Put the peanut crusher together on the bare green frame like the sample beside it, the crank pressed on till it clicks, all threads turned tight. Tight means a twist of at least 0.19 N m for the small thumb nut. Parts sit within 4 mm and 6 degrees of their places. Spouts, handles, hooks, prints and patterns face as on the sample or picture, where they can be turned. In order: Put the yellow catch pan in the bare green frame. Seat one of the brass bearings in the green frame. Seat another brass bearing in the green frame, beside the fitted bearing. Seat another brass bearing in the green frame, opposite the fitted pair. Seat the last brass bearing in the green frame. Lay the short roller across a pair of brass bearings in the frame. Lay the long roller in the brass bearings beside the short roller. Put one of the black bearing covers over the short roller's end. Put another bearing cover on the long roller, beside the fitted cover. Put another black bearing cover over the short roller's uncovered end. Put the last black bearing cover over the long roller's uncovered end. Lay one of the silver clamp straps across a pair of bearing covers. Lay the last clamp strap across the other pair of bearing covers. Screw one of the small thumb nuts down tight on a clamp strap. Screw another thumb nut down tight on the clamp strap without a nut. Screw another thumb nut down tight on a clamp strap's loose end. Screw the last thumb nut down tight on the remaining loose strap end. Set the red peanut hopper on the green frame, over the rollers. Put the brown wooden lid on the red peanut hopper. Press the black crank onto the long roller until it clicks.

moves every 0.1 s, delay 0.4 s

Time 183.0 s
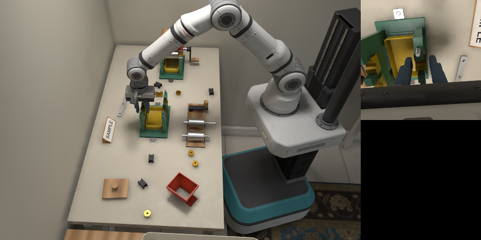C551 R459762476500600499400500505030e534650480

R501469505500510499500
R504470514500519499500
R509480530501528500500
R514492544501534500500
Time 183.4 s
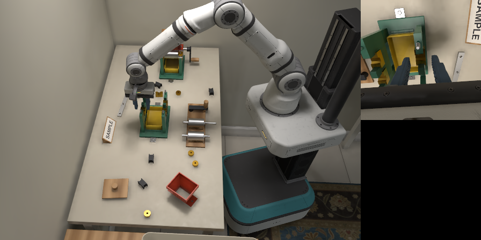C551 R459753477500600500400500508038e538646480

R517508552500537500500
R517521554500538500500
R515531550501539499500
R513539545501539499500
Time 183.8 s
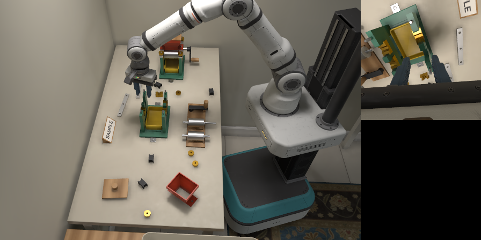C551 R463744489500600500410500544038e544641485

R511544537501537500500
R510544529501534500500
R507538518501527500500
R502530508501520500500
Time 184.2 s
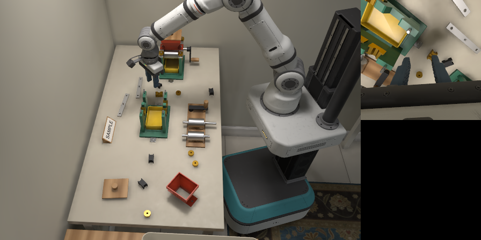C551 R469755511500600500449500586038e543642495

R500520502501513500500
R500512500500507500500
R500507499500503500500
hold
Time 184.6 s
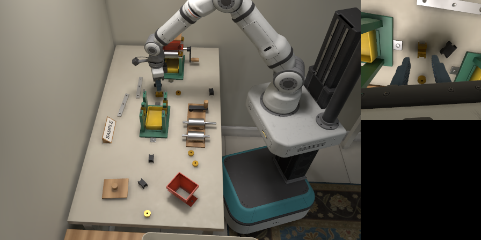C551 R473771520500600500488500599038e537648501

hold
hold
R499507498500501500500
R499512497
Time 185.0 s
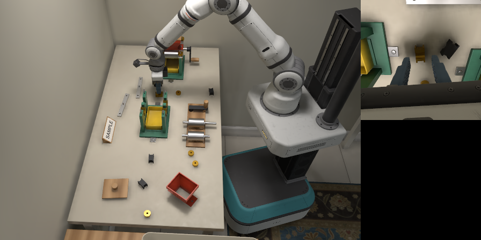C551 R473774521500600500495500600038e536650502

R499517498
R499518498
R500516499
R499512499
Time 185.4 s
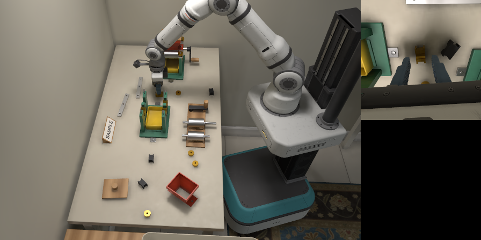C551 R473777521500600500496500600038e535651502

R500507499
hold
hold
R499501498500501500475
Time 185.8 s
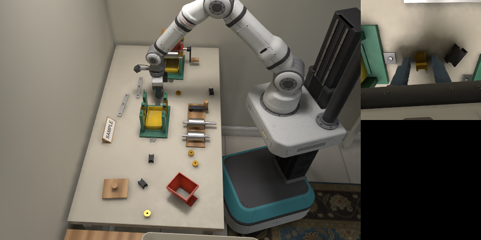C551 R473783521500600500496500600038e532654503

hold
hold
R500501499
hold
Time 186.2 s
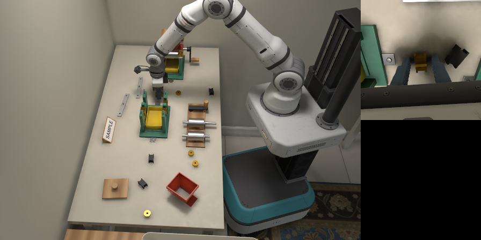C551 R473783520500600500497500600038e531655503

hold
hold
R499501499500500500492
hold
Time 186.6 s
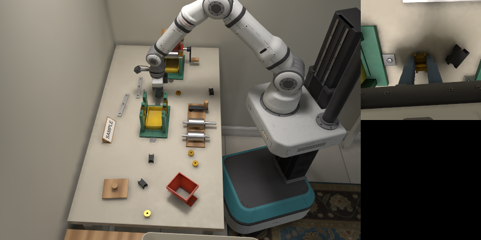C551 R473783520500600500497500600019e531655503

hold
hold
hold
R500495499501497500500
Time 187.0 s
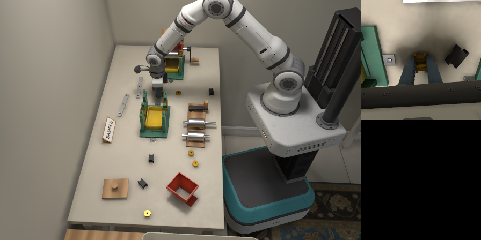C551 R473783520500600500497500600019e531655503

R500487498501494500500
R499475496500486500500
R497464494500478499500
R495453489500469499500
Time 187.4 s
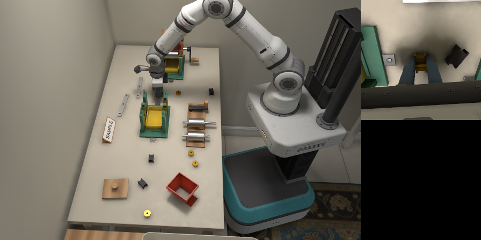C551 R473782521500600500496500600019e532654503

R493447483500464500500
R489447474500462500500
R486451466500461500500
R482461457500460499500
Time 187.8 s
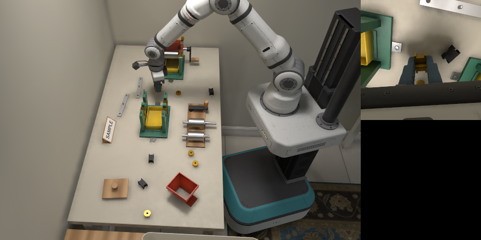C551 R472767518500600500465500594019e539647500

R481472451499461499500
R481490452499465500500
R483507459500470500500
R489518472500476500500
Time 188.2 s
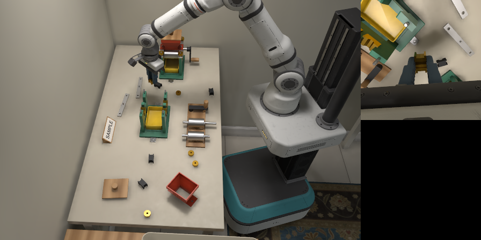C551 R467746505500600501419500559019e545640492

R494522485499483500500
R498517494499489500500
R500510498500494500500
R500505499
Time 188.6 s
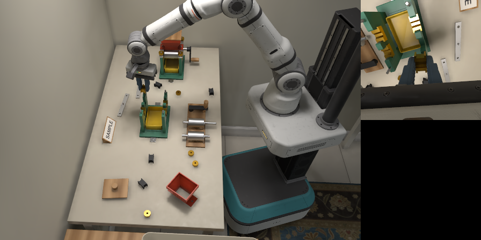C551 R460747487500600500401500514019e541643485

R499504498500499500500
hold
hold
R500501499
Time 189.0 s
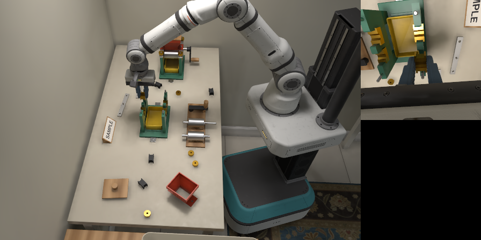C551 R460750487500600500400500506019e539645484

hold
hold
hold
R499505499
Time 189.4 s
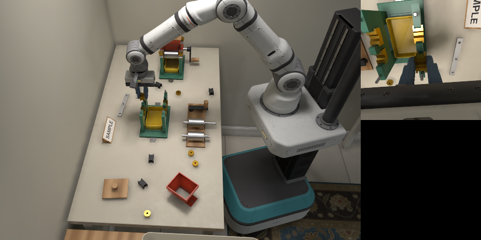C551 R459751486500600500400500506019e539645484

R499509498
R499512498501499500500
R499513498
R500514499
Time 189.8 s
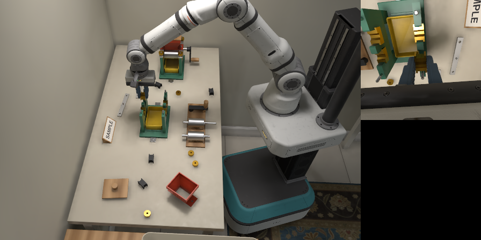C551 R459751487500600500400500506019e539645484

R500515500
R500514500
R500513499
R499511499
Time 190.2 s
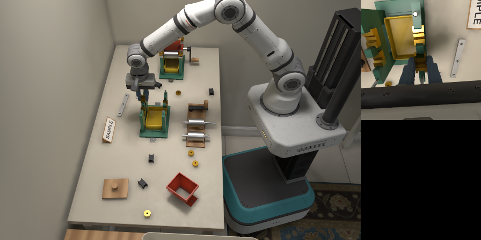C551 R459756486500600501400500505019e537647484

R499508499
hold
hold
R499502499
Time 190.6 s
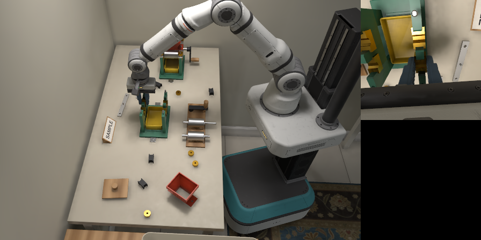C551 R459761487500600500400500505019e535649484

hold
R499502499500500500511
hold
hold
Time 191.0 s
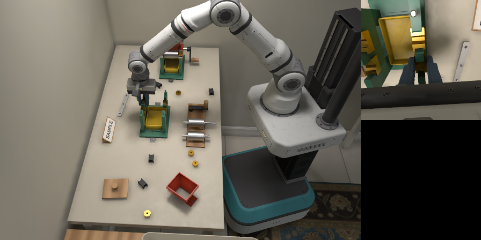C551 R459762487500600500400500505019e534649484

hold
R500502499
hold
R499500499
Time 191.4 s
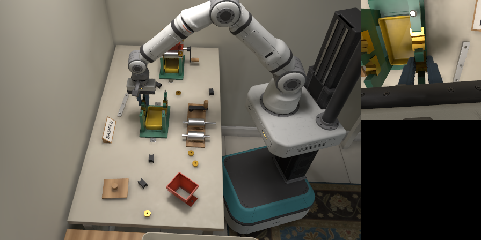C551 R459762487500600500400500505029e534649484

R499494499
R500486498500500500540
R500477498500500500540
R502472497500500500540
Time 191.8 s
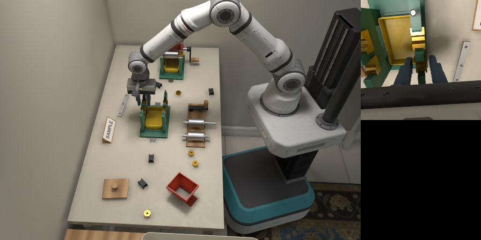C551 R459762487500600500400500505030e534649484

R513473490500500500540
R528477482500500500540
R542482474500501500540
R551487469500501499540
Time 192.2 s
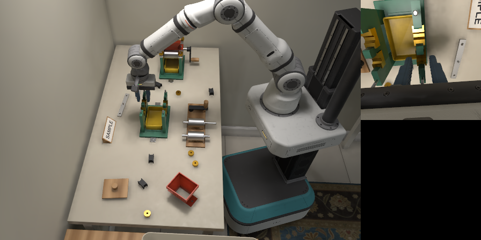C551 R460753487500600500400500505030e539645484

R556493466501500499540
R557500465501500499534
R556509465
R553518466
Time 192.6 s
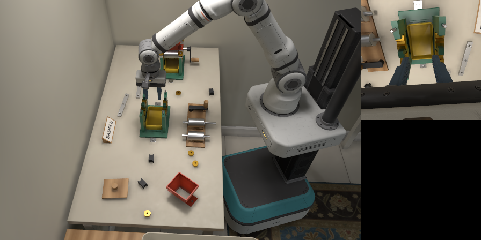C551 R476744477500600500400500506050e554635481

R548530469
R541540475
R526542483
R513537490
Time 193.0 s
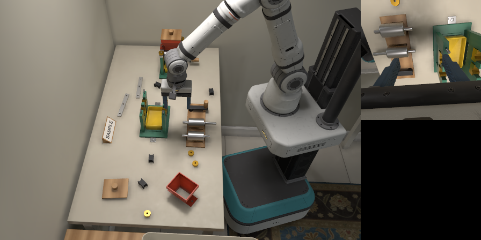C551 R500746463500600501400500506084e568628476

R505526496499501500500
R502515498
R500507499500500500500
R500504499
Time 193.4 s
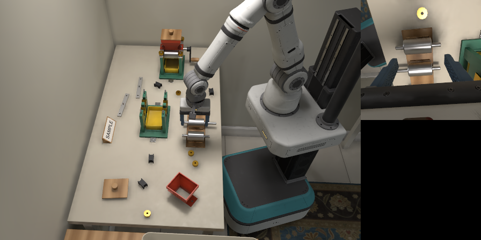C551 R513762455500600501400500506084e565630471

hold
R499502499
hold
hold
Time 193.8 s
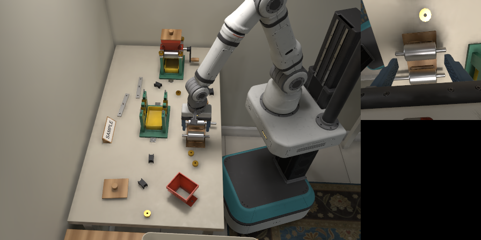C551 R514766455500600500400500506084e562632470

hold
hold
R501506499
R501512499
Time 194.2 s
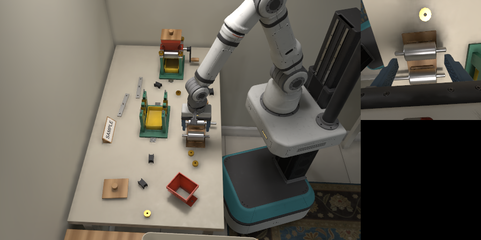C551 R513766455500600500400500506084e562632470

R501517499
R500518498
R500516499
R500512499
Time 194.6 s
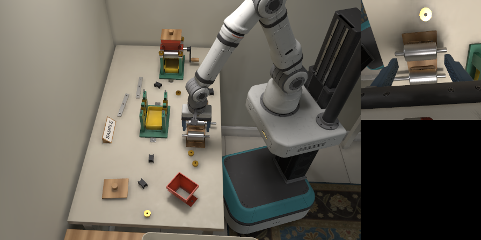C551 R514768456500600500400500506084e560633469

R500507499
R500503499
hold
R499502499500500500460
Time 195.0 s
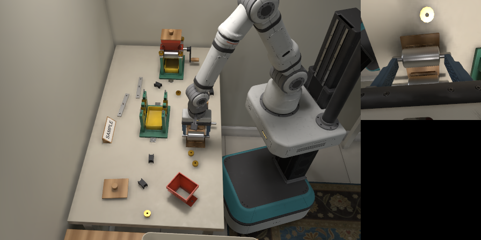C551 R514775455500600500400500506084e556635468

R498502498500500500460
R498502498500500500460
R499501498501500500460
R500501499501500500460
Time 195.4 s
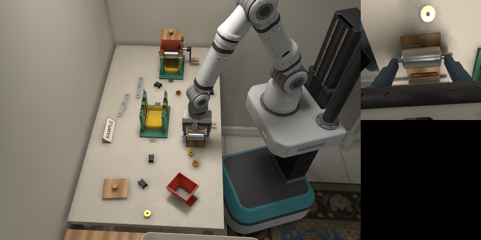C551 R514775456500600500400500506084e555636467

R500501499500500500490
R500501499500500500490
R500501499500500500490
hold
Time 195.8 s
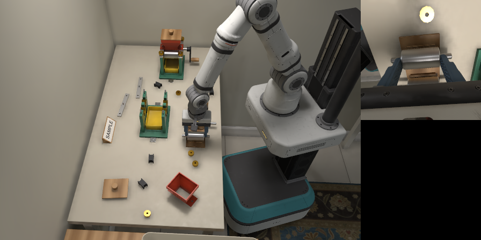C551 R514775456500600501400500506068e555636467

hold
hold
hold
R500494499
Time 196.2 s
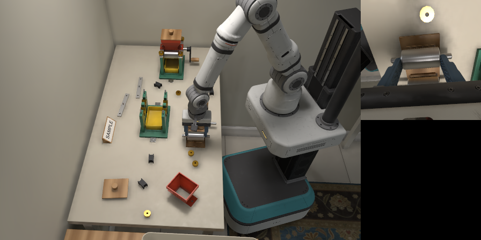C551 R514775456500600500400500506067e555636467

R499484499
R496468499
R492453501
R483445505
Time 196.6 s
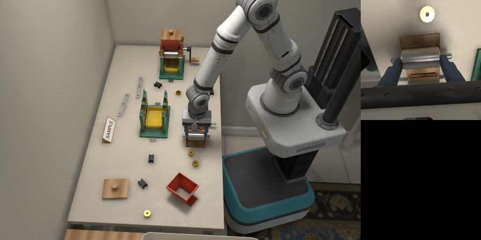C551 R514774456500600500400500506067e556635468

R474444510
R463450514
R455459517
R447470520
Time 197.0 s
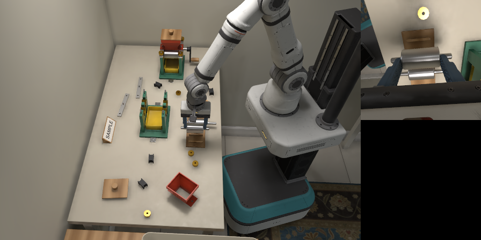C551 R509753458500600500400500506067e568629473

R444480523
R445495524
R449509523
R463519516
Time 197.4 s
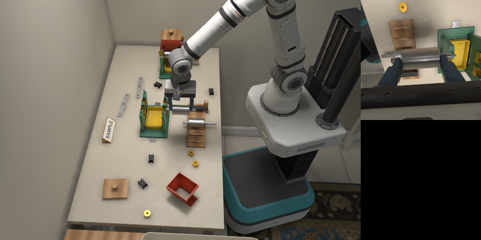C551 R493738465500600500400500506067e568628477

R478524508
R491519502
R497511500
R499506499
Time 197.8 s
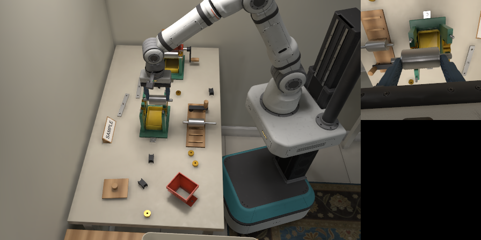C551 R472740475501600500400500506067e552636480

R500503498
hold
hold
hold
